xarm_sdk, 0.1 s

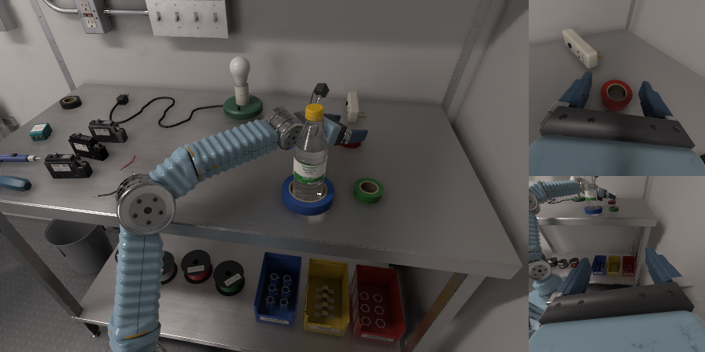R 242 -292 971, 65 73 -21, 76 -63 17, 94. L 721 319 947, 94 -1 -34, -1 -100 0, 83. Camera 156 -131 1382, 42 63 -65, 82 -57 -3
right.set_servo_cartesian([242.3, -291.9, 971.0, 141.0, -74.5, 88.3])
right.set_gripper_position(850)
left.set_servo_cartesian([720.8, 319.2, 946.6, 179.7, -70.1, -0.1])
left.set_gripper_position(749)

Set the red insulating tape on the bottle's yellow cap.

right.set_servo_cartesian([242.1, -291.9, 971.1, 140.7, -74.5, 88.5])
left.set_servo_cartesian([723.7, 318.4, 939.7, 179.7, -70.1, -0.1])
